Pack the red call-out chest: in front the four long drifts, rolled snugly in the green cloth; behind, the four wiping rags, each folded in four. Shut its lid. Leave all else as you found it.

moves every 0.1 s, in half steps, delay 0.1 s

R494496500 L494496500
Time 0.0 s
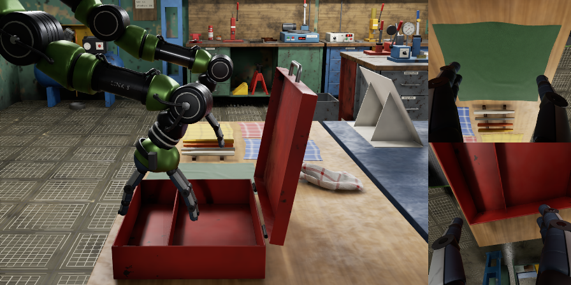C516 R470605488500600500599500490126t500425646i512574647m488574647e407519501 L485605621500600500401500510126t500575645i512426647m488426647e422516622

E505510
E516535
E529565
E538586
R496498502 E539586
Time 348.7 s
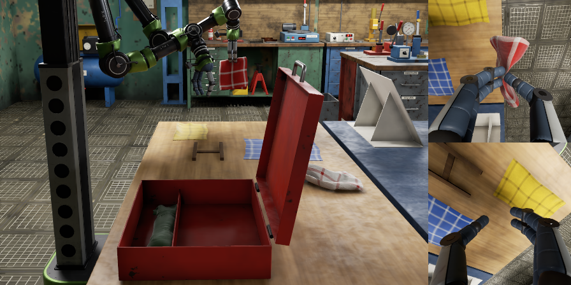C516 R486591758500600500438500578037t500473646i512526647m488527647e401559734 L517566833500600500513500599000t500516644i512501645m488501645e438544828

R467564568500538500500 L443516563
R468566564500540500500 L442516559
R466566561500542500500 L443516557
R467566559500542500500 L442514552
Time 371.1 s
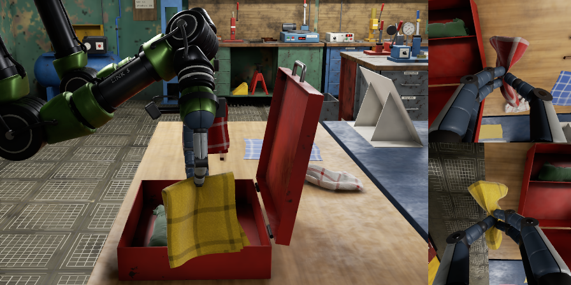C516 R492573452499600500485500599000t500485643i512498644m488498645e412556469 L491573597500600500514500599000t500516644i512501645m488501645e411556579

hold
hold
hold
hold
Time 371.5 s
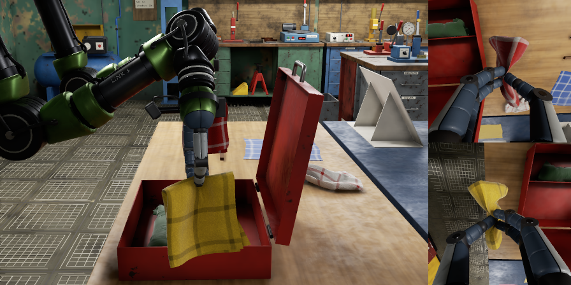C516 R492573452499600500485500599000t500485643i512498644m488498645e412556469 L491573597500600500514500599000t500516644i512501645m488501645e411556579

hold
hold
hold
hold
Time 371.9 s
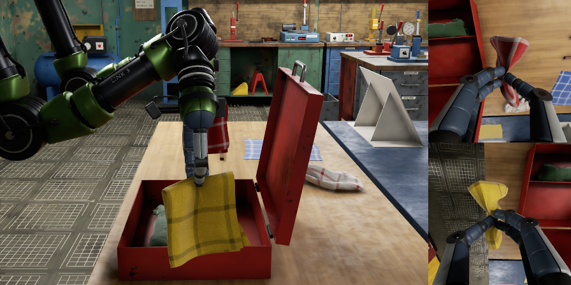C516 R492573452499600500485500599000t500485643i512498644m488498645e412556469 L491573597500600500514500599000t500516644i512501645m488501645e411556579

hold
hold
R498500499 L498500499
R498510499e502512501 L498510499e502512501
R498528499e502528501 L498528499e502528501
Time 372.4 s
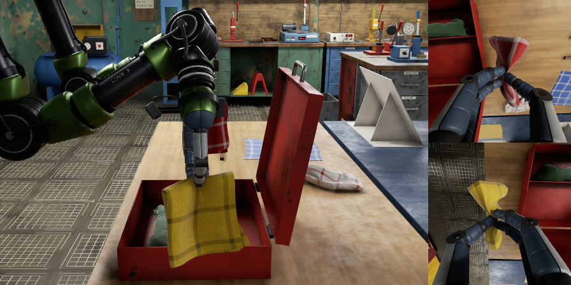C516 R492573452499600500485500599000t500485643i512498644m488498645e412556469 L491573597500600500514500599000t500516644i512501645m488501645e411556579

R498544499e502544501 L498544499e502544501
R498552499e502552501 L498552499e502552501
R498546499e504550501 L498546499e504550501
R498530501e504534501 L498530501e504534501
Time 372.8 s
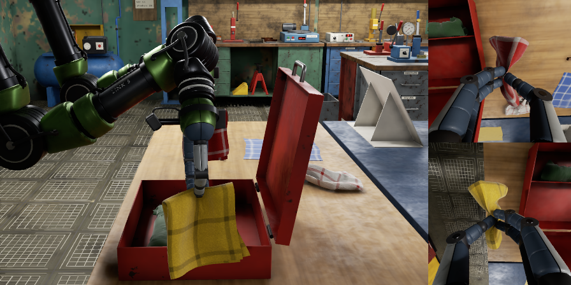C516 R492579452499600500485500599000t500485643i512498644m488498645e412562468 L491579597500600500514500599000t500516644i512501645m488501645e411562579

hold
hold
hold
hold
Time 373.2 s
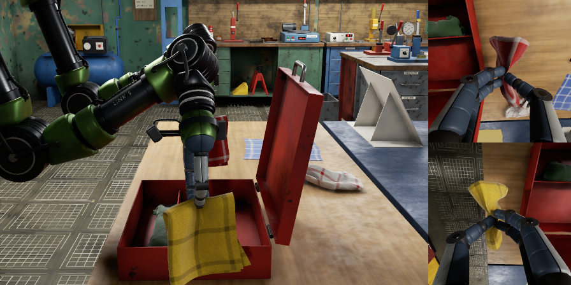C516 R492583452499600500485500599000t500485643i512498644m488498645e412566469 L491583597500600500514500599000t500516644i512501645m488501645e411566579

hold
R498500499
hold
hold
L503508497500496500500
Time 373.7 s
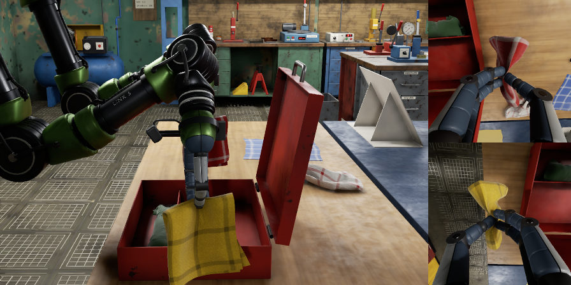C516 R492583452499600500485500599000t500485643i512498644m488498645e412566469 L491583597500600500514500599000t500516644i512501645m488501645e411566579

L510516494500492500500
L520528489500486500500
L527536485500482500500
L529542479500478500500
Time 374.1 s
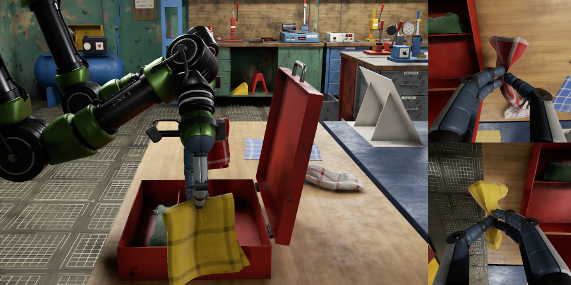C516 R492583452499600500485500599000t500485643i512498644m488498645e412566469 L493585597500600500510500599000t500516644i512501645m488501645e412566579

L525542476500480500500
L517540469502486501500
L510536463504492499500
L506534456
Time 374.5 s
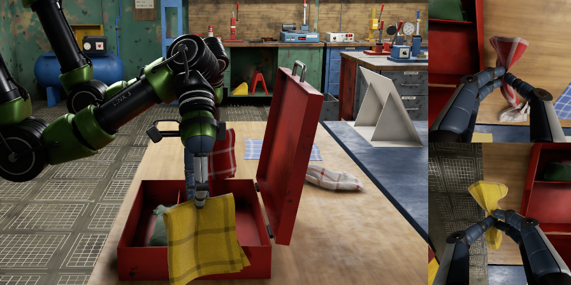C516 R492583452499600500485500599000t500485643i512498644m488498645e412566469 L497592593500600501499499600000t500516644i512501645m488501645e415565578

L504532449504498499500
L503530445504500499500
L503526443506500500500
L501522442506500500500
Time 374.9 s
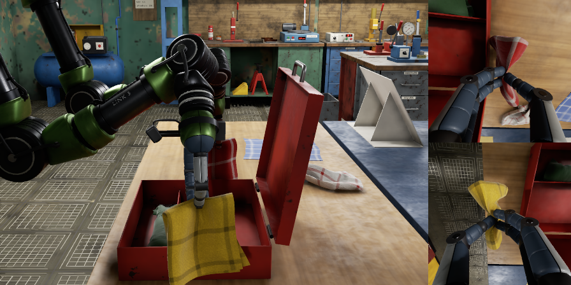C516 R492583452499600500485500599000t500485643i512498644m488498645e412566469 L498598585500600503498497600000t500515644i512501645m488501645e415565575

L501520442506500500500
L500516440506500500500
L500514440508500500500
L500514440508500500500
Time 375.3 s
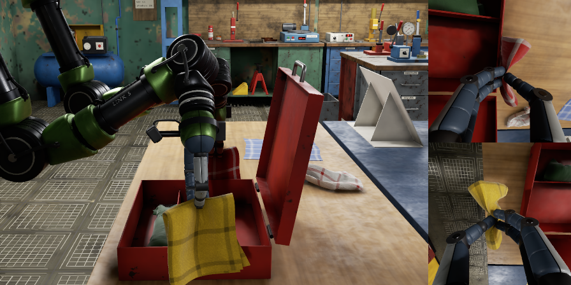C516 R492583452499600500485500599000t500485643i512498644m488498645e412566469 L499602576500600507498493600000t500515644i512501645m488501645e416564572

L499516442508500500500
L501520444508500500500
L500524446508500500500
L499530450508500500500
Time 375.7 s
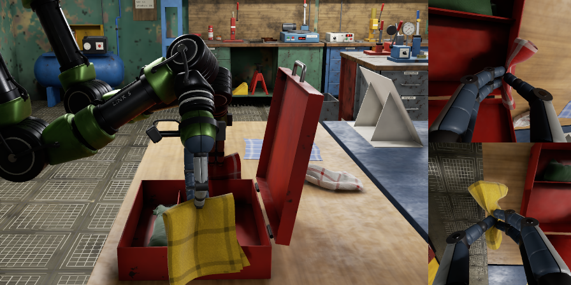C516 R492583452499600500485500599000t500485643i512498644m488498645e412566469 L499604566500599512498488599000t500515644i512501645m488501645e418563568

L498534454508500500500
L498532460508500500500
L498526468
L498518483
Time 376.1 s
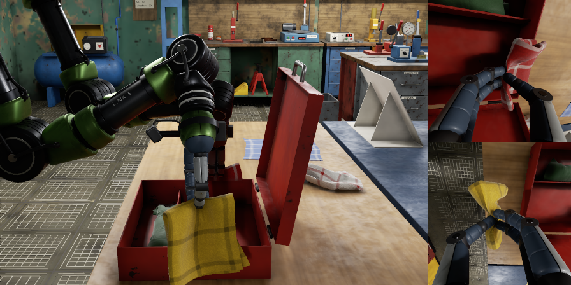C516 R492583452499600500485500599000t500485643i512498644m488498645e412566469 L499609559499598517498483598000t500515644i512501645m488500645e420562564

L498508491
hold
L498498499501500498500
L498498501
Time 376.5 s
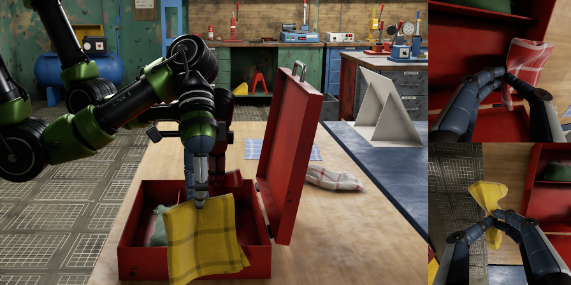C516 R492583452499600500485500599000t500485643i512498644m488498645e412566469 L499612556499598519498481598000t500515644i512501645m488500645e421561563

hold
hold
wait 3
L499506498502500501500
L498514493
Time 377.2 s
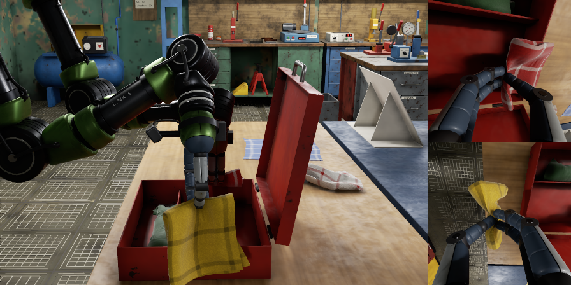C516 R492583452499600500485500599000t500485643i512498644m488498645e412566469 L499612556500598519498481598000t500515644i512501645m488500645e420561563

L500522485504500501500
L499530481
L500534477504500499500
L499536475506500500500
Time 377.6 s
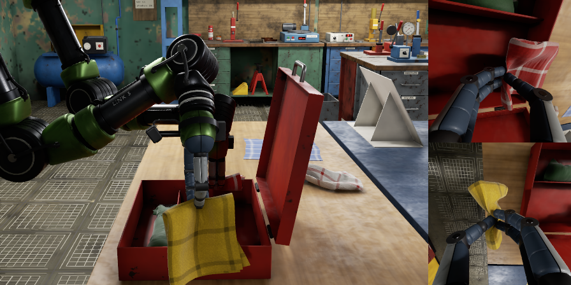C516 R492583452499600500485500599000t500485643i512498644m488498645e412566469 L500615555499598521498479598000t500515644i512501645m488500645e421561562

L499536473506500500500
L499534473506500500500
L500534471
L500534471504500499500
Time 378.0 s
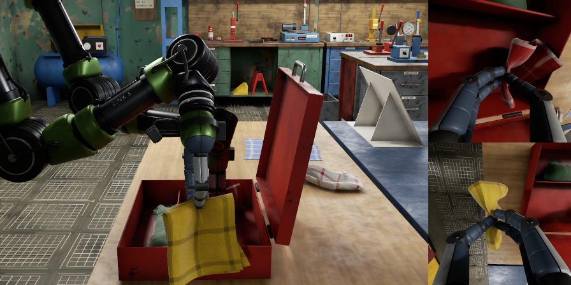C516 R492583452499600500485500599000t500485643i512498644m488498645e412566469 L500621550499597524498476597000t500515644i512501645m488501645e424559559

L500532469504500499500
L499530466
L499526465
L499522465502500501500
